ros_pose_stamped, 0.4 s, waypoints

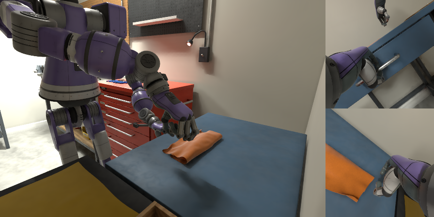R 609 -10 933, 0 0 -100, 100 7 0, 15, tips 18 26 106, 17 68 107, 6 44 74, -10 40 66. L 431 176 771, 62 -13 -78, -76 16 -63, 1, tips 18 -34 106, 19 -55 109, 6 -44 66, -10 -41 58. Base. Camera 865 -380 1156, -62 73 -28, 76 65 1
right_pose: {position: {x: 0.6089, y: -0.0102, z: 0.9332}, orientation: {x: -0.683, y: -0.730, z: 0.000, w: 0.001}}
right_gripper: {position: 0.0153}
right_thumb: {thumb_x: 0.0176, thumb_y: 0.0256, thumb_z: 0.1061}
right_index: {index_x: 0.0174, index_y: 0.0682, index_z: 0.1074}
right_middle: {middle_x: 0.0060, middle_y: 0.0435, middle_z: 0.0743}
right_ring: {ring_x: -0.0098, ring_y: 0.0403, ring_z: 0.0660}
left_pose: {position: {x: 0.4314, y: 0.1757, z: 0.7713}, orientation: {x: -0.593, y: 0.732, z: -0.260, w: 0.210}}
left_gripper: {position: 0.0006}
left_thumb: {thumb_x: 0.0181, thumb_y: -0.0337, thumb_z: 0.1064}
left_index: {index_x: 0.0186, index_y: -0.0551, index_z: 0.1085}
left_middle: {middle_x: 0.0065, middle_y: -0.0437, middle_z: 0.0661}
left_ring: {ring_x: -0.0100, ring_y: -0.0411, ring_z: 0.0580}
base: {forward: 0.0000, left: 0.0000, turn_left: 0.000}

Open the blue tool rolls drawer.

right_pose: {position: {x: 0.6088, y: -0.0102, z: 0.9331}, orientation: {x: -0.683, y: -0.731, z: -0.001, w: -0.003}}
right_gripper: {position: 0.0148}
right_thumb: {thumb_x: 0.0177, thumb_y: 0.0252, thumb_z: 0.1061}
right_index: {index_x: 0.0174, index_y: 0.0681, index_z: 0.1074}
right_middle: {middle_x: 0.0060, middle_y: 0.0436, middle_z: 0.0744}
right_ring: {ring_x: -0.0098, ring_y: 0.0403, ring_z: 0.0661}
left_pose: {position: {x: 0.4045, y: 0.1756, z: 0.7718}, orientation: {x: -0.593, y: 0.733, z: -0.260, w: 0.211}}
left_gripper: {position: 0.0000}
left_thumb: {thumb_x: 0.0180, thumb_y: -0.0427, thumb_z: 0.1015}
left_index: {index_x: 0.0208, index_y: -0.0439, index_z: 0.1013}
left_middle: {middle_x: 0.0065, middle_y: -0.0447, middle_z: 0.0630}
left_ring: {ring_x: -0.0100, ring_y: -0.0425, ring_z: 0.0562}
base: {forward: -0.0002, left: -0.0001, turn_left: 0.000}
